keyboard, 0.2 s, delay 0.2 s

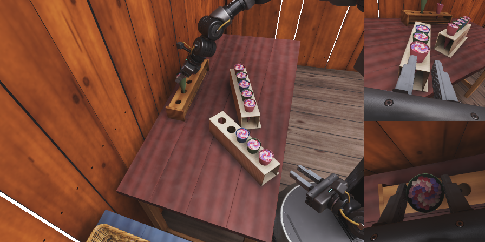R -98 731 906, -57 80 20, 33 0 94, 51. L 274 730 380, -53 21 83, 85 2 53, 24. Base. Camera 899, -9 75 65, 99 12 0

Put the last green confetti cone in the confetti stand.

R> d13 r35 s22 q8 x1
